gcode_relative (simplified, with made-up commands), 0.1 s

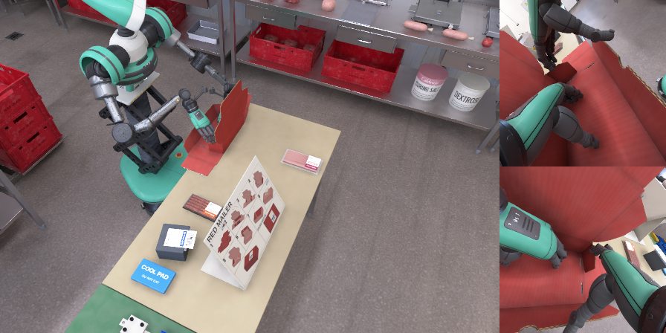R 491 -99 871, -1 10 -100, 92 -39 -5, 96, tips 15 -37 106, 21 130 107, 3 133 107, -13 131 104, -31 125 83. L 535 2 815, 2 -1 -100, -13 99 -1, 90, tips 15 7 124, 20 -99 125, 2 -98 124, -13 -100 122, -28 -100 105. Base. Camera 1221 -1162 2119, -27 59 -77, 90 43 1

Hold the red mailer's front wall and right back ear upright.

T1 G91 G1 X0.3 Y0.2 Z-2.3 A-0.7 B-1.4 C0.1 S96.0
T2 G91 G1 X0.0 Y0.0 Z0.0 A0.0 B0.0 C0.0 S88.1
